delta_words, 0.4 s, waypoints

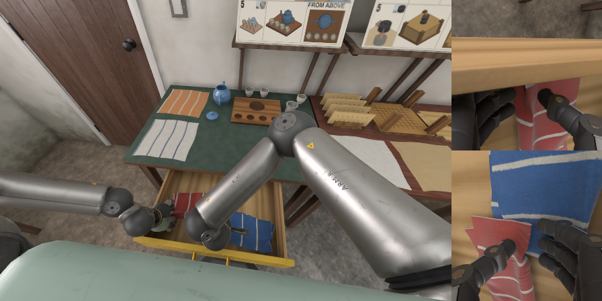R -15 681 182, 4 93 37, -11 37 -92, 24, tips 0 -22 145, 23 20 147, 0 20 146, -23 20 147. L -224 684 213, 4 93 37, 15 -37 92, 23, tips 0 22 145, 23 -20 146, 0 -20 146, -23 -20 146. Base. Camera 1375, 0 78 62, 100 0 0

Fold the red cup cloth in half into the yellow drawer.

R right 1 up 26 near 1 tipnear 6 tipleft 1 open 6t500497500i500503500m500503500r500503500 L right 1 up 26 near 3 tipnear 6 tipleft 1 open 6t500503500i500497500m500497500r500497500 B500500500
